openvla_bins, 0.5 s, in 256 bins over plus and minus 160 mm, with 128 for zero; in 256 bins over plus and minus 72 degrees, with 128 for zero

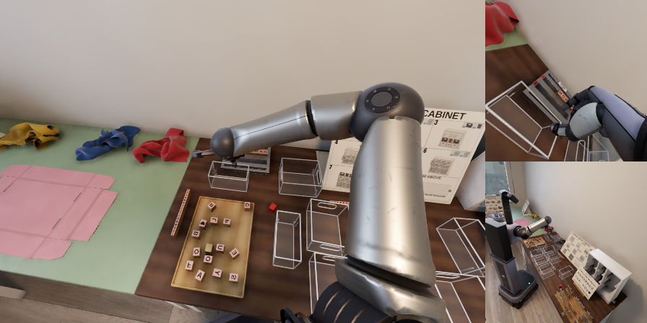R -19 -5 656, 6 63 77, 21 -76 61, 17, tips 13 19 104, 13 60 105, 5 36 62, -8 33 55. Base. Head -20 49. Camera 612, 0 -65 -76

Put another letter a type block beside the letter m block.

96 210 57 126 138 130 53 128 128 128 128 128 128 128 128 128 128 128 128 128 128 128 128 128
